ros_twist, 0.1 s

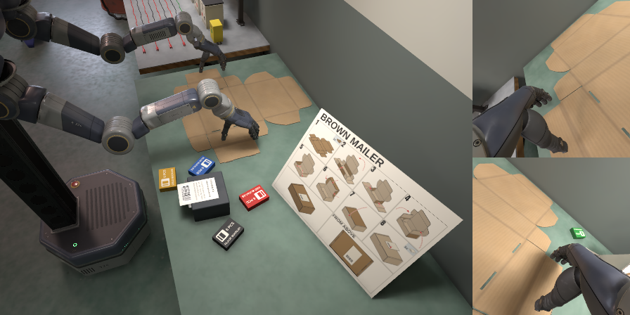R 701 -282 57, -10 0 -100, 100 1 -10, 89, tips 15 -5 124, 21 98 126, 4 99 125, -13 99 122, -28 99 105. L 727 152 46, -9 1 -100, -100 -1 9, 88, tips 15 4 125, 21 -98 125, 4 -98 125, -12 -99 122, -28 -99 105. Base. Camera 459 -998 838, 20 61 -77, 95 -32 0

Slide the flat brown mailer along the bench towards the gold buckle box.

right_twist: {linear: {x: 0.054, y: 0.003, z: -0.024}, angular: {x: 0.00, y: 0.00, z: 0.00}}
right_gripper: {position: 0.089}
right_thumb: {thumb_x: 0.000, thumb_y: 0.000, thumb_z: 0.000}
right_index: {index_x: 0.000, index_y: 0.000, index_z: 0.000}
right_middle: {middle_x: 0.000, middle_y: 0.000, middle_z: 0.000}
right_ring: {ring_x: 0.000, ring_y: 0.000, ring_z: 0.000}
right_little: {little_x: 0.000, little_y: 0.000, little_z: 0.000}
left_twist: {linear: {x: 0.000, y: 0.000, z: 0.000}, angular: {x: 0.00, y: 0.00, z: 0.00}}
left_gripper: {position: 0.088}
left_thumb: {thumb_x: 0.000, thumb_y: 0.000, thumb_z: 0.000}
left_index: {index_x: 0.000, index_y: 0.000, index_z: 0.000}
left_middle: {middle_x: 0.000, middle_y: 0.000, middle_z: 0.000}
left_ring: {ring_x: 0.000, ring_y: 0.000, ring_z: 0.000}
left_little: {little_x: 0.000, little_y: 0.000, little_z: 0.000}
cmd_vel: {linear: {x: 0.000, y: 0.000}, angular: {z: 0.00}}
